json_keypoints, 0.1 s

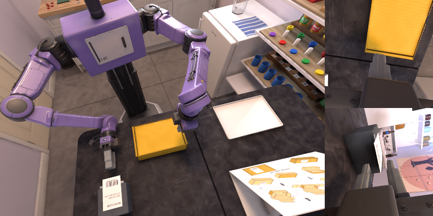R 588 -227 81, 97 -23 -7, 7 -2 100, 30. L 619 108 192, -4 -14 -99, -97 24 1, 0. Base. Camera 819 -32 760, -49 17 -85, 44 89 -7
{"right": {"points": [471.2, -199.0, 89.4, 585.9, -226.5, 56.0, 589.3, -227.4, 105.9]}, "left": {"points": [623.9, 125.2, 310.6, 609.5, 110.8, 191.9, 628.9, 106.1, 191.8]}, "base": [0.0, 0.0, 0.000]}

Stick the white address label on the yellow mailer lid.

{"right": {"points": [482.6, -201.0, 88.3, 597.3, -228.5, 54.9, 600.7, -229.4, 104.7]}, "left": {"points": [623.9, 125.4, 310.4, 609.6, 111.0, 191.7, 629.0, 106.3, 191.6]}, "base": [0.1, 0.0, 0.000]}
